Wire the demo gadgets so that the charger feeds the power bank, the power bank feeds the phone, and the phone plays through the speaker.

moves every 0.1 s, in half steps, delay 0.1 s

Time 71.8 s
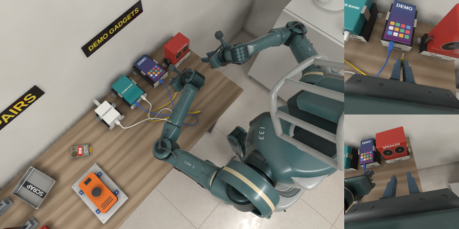C570 R531727401452576543567501574027e620704414 L492749384455579542568500574007e489716292

hold
hold
hold
L500502500
L497502503
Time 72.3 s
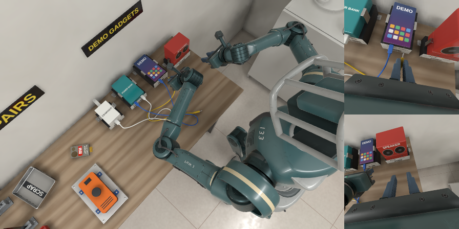C570 R531727401451576543567501574027e620704414 L490749386455579541567500574007e489715293

L493502505
L492500506
L491500508
L491500508
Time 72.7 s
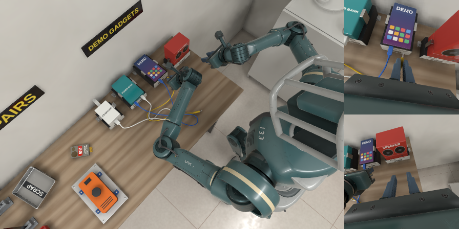C570 R531727401452576543567501574027e620704414 L489749387455579541567500574007e489715294

L492500506
L492500506
L493500508
L493500508
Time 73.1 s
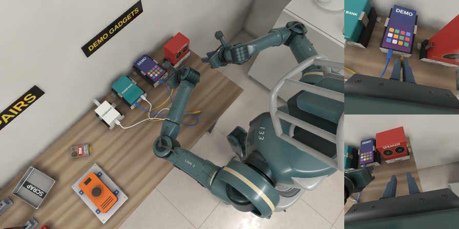C570 R531727401452576543567501574027e620704414 L487749388455579541567500574007e490715294

L493500508
L492498506
L491500508
L489500509
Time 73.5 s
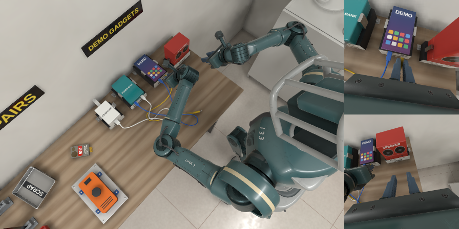C570 R531727401451576543567501574027e620704414 L486749389455579541567500574007e490714295

L488500511
L489500509
L487500512
L484500512
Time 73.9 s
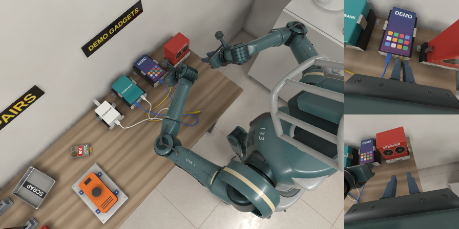C570 R531726401451576543567501574027e620704414 L485749390455580540567500574007e490714296

L481500515
L480500517
L480500517
L480500517505500504500
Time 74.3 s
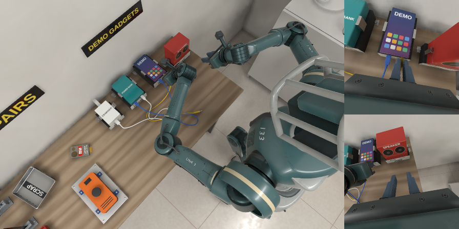C570 R531726401451576543567501574027e620704414 L484749391456581540567500574007e491713297

L476500519
L497504503500500500500
hold
hold
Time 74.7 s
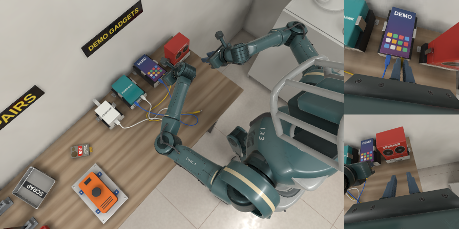C570 R531727401451576543567501574027e620704414 L484749391456581539567501574007e491713297

hold
hold
hold
L500504500
L503504500
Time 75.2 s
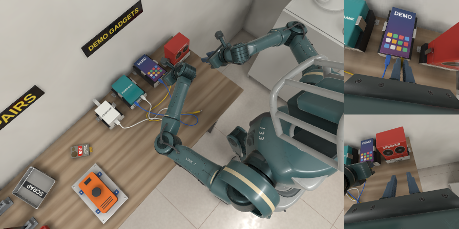C570 R531727401451576543567501574027e620704414 L484749391456581539567501574007e491713297

hold
hold
L504504498
hold
hold
L500500500500500500500
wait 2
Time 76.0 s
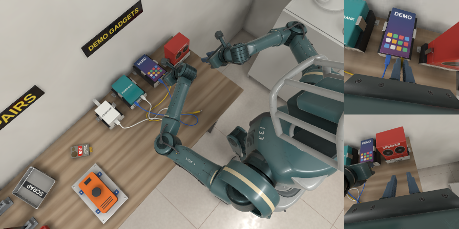C570 R531727401452576543567501574027e620704414 L484749391456580540567501574007e491713297

hold
L500500500500500500513
hold
hold
hold
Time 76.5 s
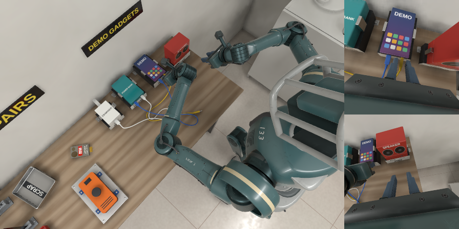C570 R531727401451576543567501574027e620704414 L484749391456580540567501574020e491713297

R506500508 L503494497
R521500524 L511478491498500499500
R541500544 L520460483498508499500
R560500566 L527450476498524499500
R567500575 L531450471500540500500
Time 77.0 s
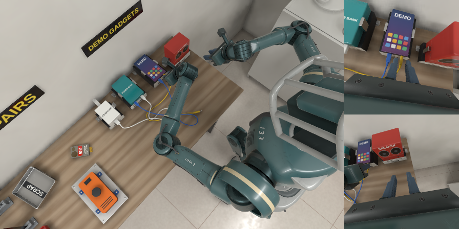C570 R534727405452576543567501574027e627703414 L485746390456581539568501574020e489712296

R563500568 L531460471501550498500
R550500555 L529470470501554498500
R535500542 L531478468501556498500
R522500527 L533484465500556500500
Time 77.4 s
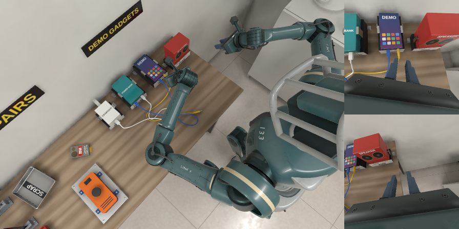C570 R548727420451576543567501574027e646699412 L493736383473581553589500546020e482710286

R512500513 L533488462498556499500
L534492461500556497500
L534494461500558497500
L534500458501558498500
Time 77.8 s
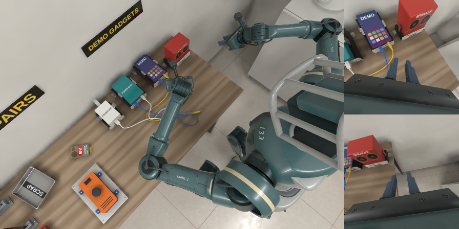C570 R551726424451576543567501574027e650697411 L500733375496580559600500507020e478709274

L534504458501558498500
L533508457500556500500
L533512457500556500500
L533518457498558499500
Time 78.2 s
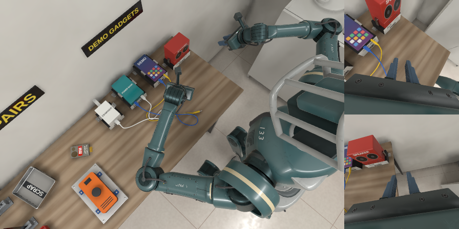C570 R551727423452576543567501574027e650697411 L506733367518580557596500471020e476709265

L531522458500556497500
L530524460501556498500
L527528460500556500500
L526532461500558500500
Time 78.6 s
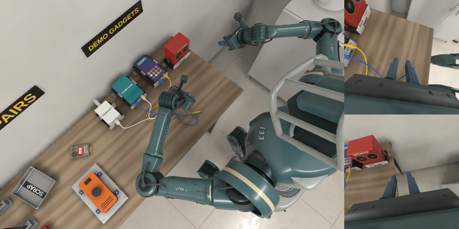C570 R551727423452576543567501574027e650697411 L513737358540580546576499435020e476711262

L526536464498558499500
L523540467500554500500
L522548474500544500500
L519552482500532500500
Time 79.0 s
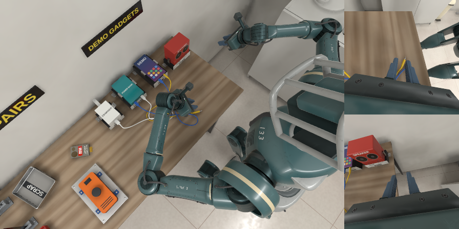C570 R551727423452576543567501574027e650697411 L518745350555580524540499409020e478714264

L512542492
L507530498500504500500
L502514501
hold
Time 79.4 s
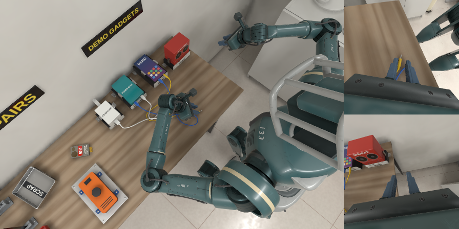C570 R551727423452576543567501574027e650697411 L521754348558580516527499404020e479718265

hold
L500500500
L500504500
L502518501
L502528504502500501500
